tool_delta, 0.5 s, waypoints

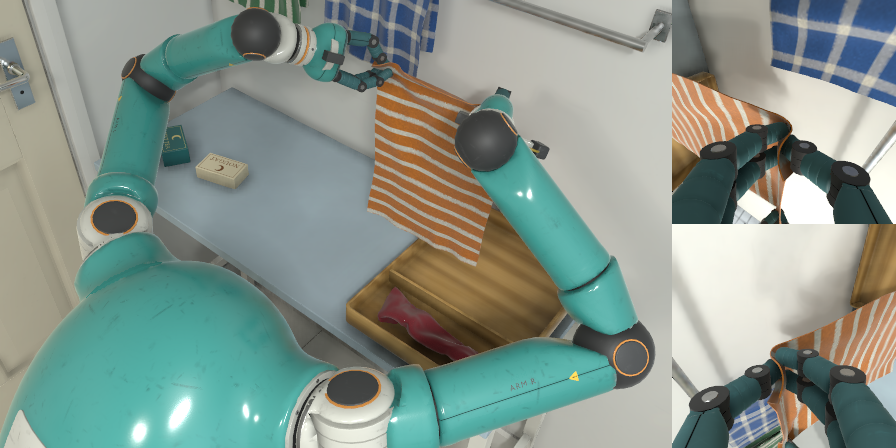R 240 580 860, 25 44 86, -31 88 -36, 0, tips 0 -8 146, 12 1 146, -12 1 147. L 80 573 998, 82 43 37, 31 -88 35, 0, tips 0 4 146, 12 -5 148, -12 -5 147. Base. Camera 966, 1 68 73, 100 -1 0

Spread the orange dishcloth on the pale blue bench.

R500500500t500518491i500489494m500486492 L501500500t500481490i500516493m500513494 B491583501
